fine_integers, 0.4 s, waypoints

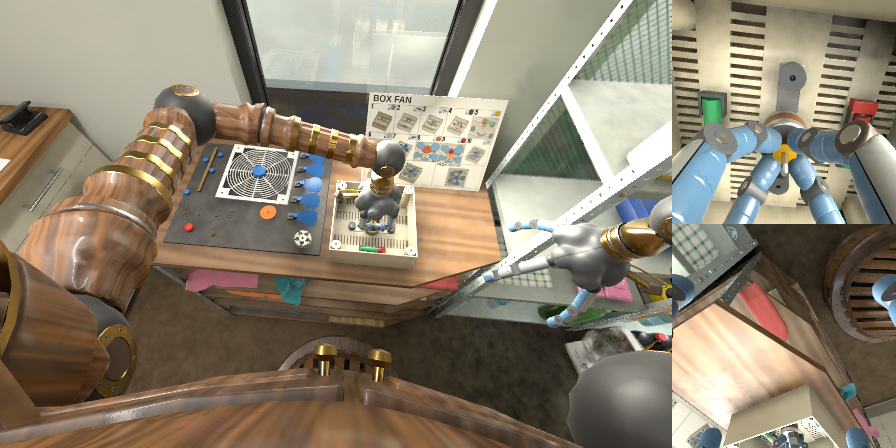R 366 -420 213, 9 15 -99, -25 96 12, 195, tips 0 -110 179, 109 0 179, 0 109 179, -109 0 179. L 553 -68 57, 0 0 -100, 62 78 0, 16, tips 0 18 178, 17 1 178, 0 -18 178, -18 0 178. Base. Head 6 60. Camera 101 3 820, 49 5 -87, 10 -100 0
36591,-41997,21254,-3809,30058,2056,19540,0,-10961,17892,10943,1,17897,5,10946,17896,-10940,3,17898,55335,-6806,5714,-10321,-29665,31,1637,0,1813,17789,1740,73,17813,-7,-1784,17794,-1837,30,17817,0,0,0,980,10501

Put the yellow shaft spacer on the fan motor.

36595,-42011,21247,-3809,30061,2036,19540,0,-10955,17894,10935,1,17901,5,10935,17900,-10935,3,17900,55339,-6807,5720,-10323,-29673,48,2232,0,2126,17716,2081,72,17752,-8,-2068,17728,-2169,21,17748,-3,-17,-3,957,10504
